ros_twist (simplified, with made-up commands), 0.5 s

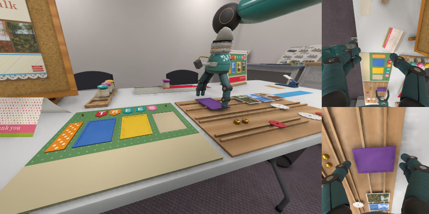R 508 -299 798, 0 0 -100, 100 1 0, 115, tips 0 -67 145, 12 66 147, -12 66 147. L 399 294 1045, 1 0 -100, 100 0 1, 67, tips 0 43 146, 12 -41 146, -12 -41 146. Base. Head -14 24. Camera 183 -23 928, 89 -23 -41, -25 -97 0

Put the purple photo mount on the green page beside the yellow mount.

right_twist: {linear: {x: -0.003, y: 0.008, z: -0.014}, angular: {x: 0.01, y: -0.02, z: 0.00}}
right_gripper: {position: 0.115}
right_thumb: {thumb_x: 0.000, thumb_y: 0.000, thumb_z: 0.000}
right_index: {index_x: 0.000, index_y: 0.000, index_z: 0.000}
right_middle: {middle_x: 0.000, middle_y: 0.000, middle_z: 0.000}
left_twist: {linear: {x: 0.000, y: 0.000, z: 0.000}, angular: {x: 0.00, y: 0.00, z: 0.00}}
left_gripper: {position: 0.068}
left_thumb: {thumb_x: 0.000, thumb_y: 0.000, thumb_z: 0.000}
left_index: {index_x: 0.000, index_y: 0.000, index_z: 0.000}
left_middle: {middle_x: 0.000, middle_y: 0.000, middle_z: 0.000}
cmd_vel: {linear: {x: 0.000, y: 0.000}, angular: {z: 0.000}}
head: {pan: 0.00, tilt: 0.00}
